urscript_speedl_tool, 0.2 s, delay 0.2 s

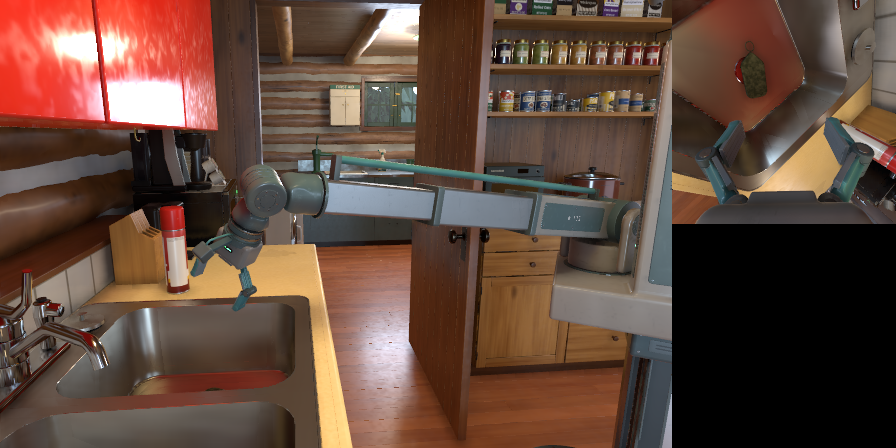R -228 288 766, -46 87 20, -79 -50 36, 96. Base. Camera 1300, 0 20 98, 100 0 0

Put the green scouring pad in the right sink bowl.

speedl(in_tool([0.000, 0.000, 0.000, 0.00, 0.00, 0.00]), a=5)
rq_move(0)
set_base([0.000, 0.000, 0.00])
